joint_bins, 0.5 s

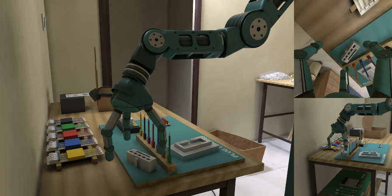R joints 6 34 55 23 -55 143, 623 -19 75, 0 0 -100, -91 -41 0, 117, tips 0 -67 152, 58 33 153, -58 33 153. Torso joints 773. Base. Camera 779 470 302, -36 -91 -21, -93 37 -1

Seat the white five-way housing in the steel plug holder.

128 129 126 129 129 127 202 128 128 128 128 128 128 128 128 128 128 128 128 128
